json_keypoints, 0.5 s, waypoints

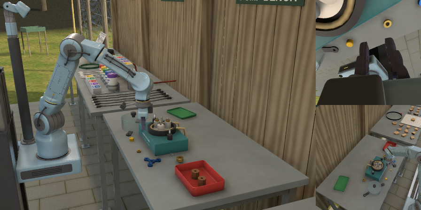R 466 -229 114, -1 0 -100, -29 -96 1, 26. Base. Camera 102 -1548 671, 30 90 -32, 95 -32 -1
{"arm": {"points": [466.4, -228.1, 234.5, 472.5, -206.7, 114.3, 459.0, -250.4, 114.6]}, "base": [0.0, 0.0, 0.000]}

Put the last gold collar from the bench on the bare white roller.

{"arm": {"points": [435.3, -250.8, 160.3, 441.2, -229.4, 40.2, 428.1, -273.2, 40.4]}, "base": [0.0, -0.1, 0.000]}
